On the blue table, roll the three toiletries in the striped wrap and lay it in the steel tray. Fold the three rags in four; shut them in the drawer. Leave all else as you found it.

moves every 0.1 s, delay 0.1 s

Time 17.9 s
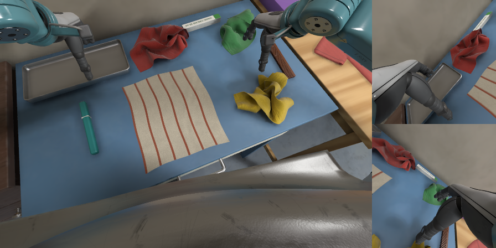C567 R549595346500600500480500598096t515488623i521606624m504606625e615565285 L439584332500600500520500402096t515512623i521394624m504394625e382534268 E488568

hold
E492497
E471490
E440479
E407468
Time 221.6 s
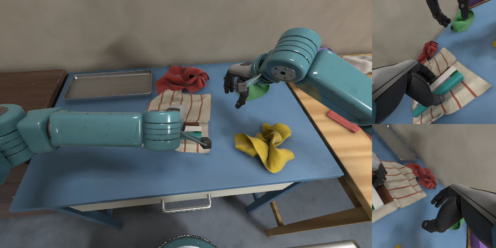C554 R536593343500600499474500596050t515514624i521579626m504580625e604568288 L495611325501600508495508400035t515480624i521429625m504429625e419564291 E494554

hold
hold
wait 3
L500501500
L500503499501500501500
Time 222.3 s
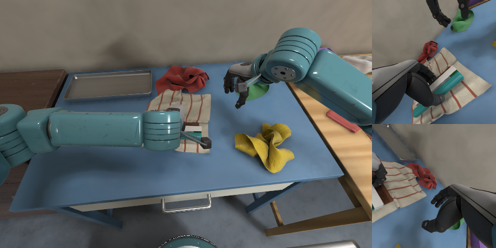C554 R536593343500600499474500596050t515514624i521579626m504580625e604568288 L495611325501600508495508400035t515480624i521429625m504429625e419564291 E494554

L501505499501499501500
L501506500
L500504503
L499502507
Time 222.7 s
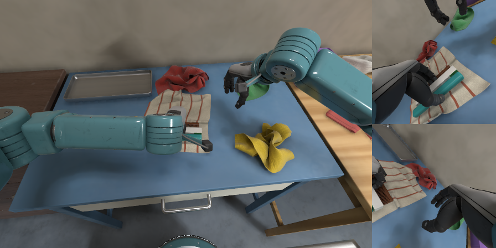C554 R536593343500600499474500596050t515514624i521579626m504580625e604568288 L495613325500600509496509401035t515480624i521429625m504429625e420565291 E494554

L499500510e500495502
L499499510
L499499509
L499500509
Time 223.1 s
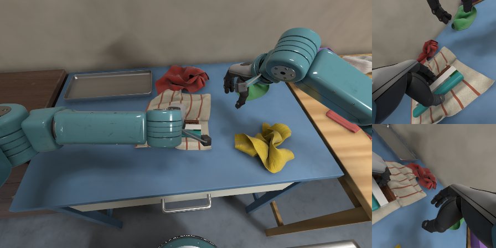C554 R536593343500600499474500596050t515514624i521579626m504580625e604568288 L494614329500600509496509401035t515480624i521429625m504429625e420564291 E494554

L499499507
L499497505
L500495502
L500494500
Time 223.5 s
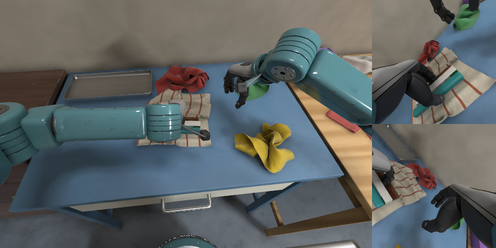C554 R536593343500600499474500596050t515514624i521579626m504580625e604568288 L494613331500600509496509401035t515480624i521429625m504429625e420564292 E494554

L500494499
L500495499
hold
hold
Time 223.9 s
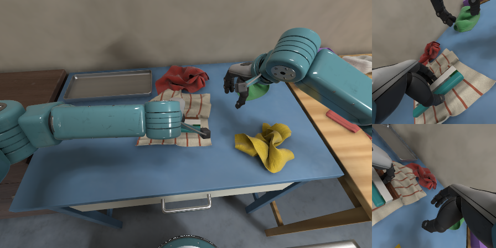C554 R536593343500600499474500596050t515514624i521579626m504580625e604568288 L494611331500600509496509401035t515480624i521429625m504429625e420563292 E494554

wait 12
Lt499491498
hold
hold
Lt500491499m500504499
